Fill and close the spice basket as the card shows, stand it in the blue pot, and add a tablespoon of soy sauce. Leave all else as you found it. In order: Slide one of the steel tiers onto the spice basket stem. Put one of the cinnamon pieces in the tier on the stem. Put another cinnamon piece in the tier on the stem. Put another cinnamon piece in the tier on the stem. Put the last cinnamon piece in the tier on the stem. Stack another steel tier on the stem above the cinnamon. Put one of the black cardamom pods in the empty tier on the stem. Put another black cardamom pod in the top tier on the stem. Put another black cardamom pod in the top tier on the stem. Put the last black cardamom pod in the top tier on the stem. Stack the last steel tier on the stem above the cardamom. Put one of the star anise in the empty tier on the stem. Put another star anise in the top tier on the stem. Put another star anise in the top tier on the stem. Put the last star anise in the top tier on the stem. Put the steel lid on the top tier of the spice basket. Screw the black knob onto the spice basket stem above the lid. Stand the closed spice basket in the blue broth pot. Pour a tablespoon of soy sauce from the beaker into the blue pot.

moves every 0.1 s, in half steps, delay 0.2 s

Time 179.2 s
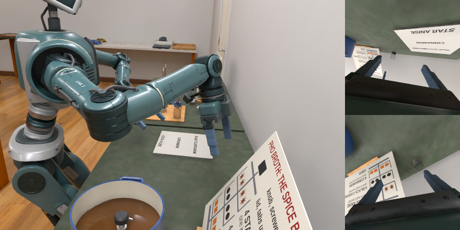C521 R538585414527595487545500589110e471549370 L486606498569550447561500579108e434564599

hold
hold
hold
hold
hold
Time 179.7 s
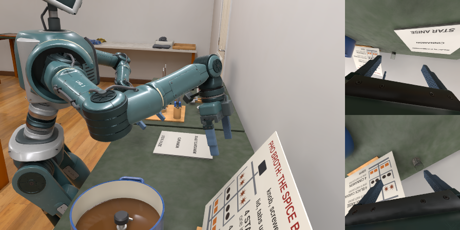C521 R538585414527595487545500589110e471549370 L486606498569550447561500579108e434564599

hold
hold
hold
hold
hold
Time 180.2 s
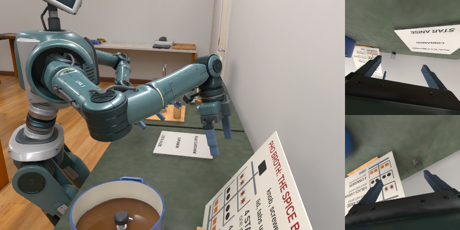C521 R538585414527595487545500589110e471549370 L486606498569550447561500579108e434564599

done
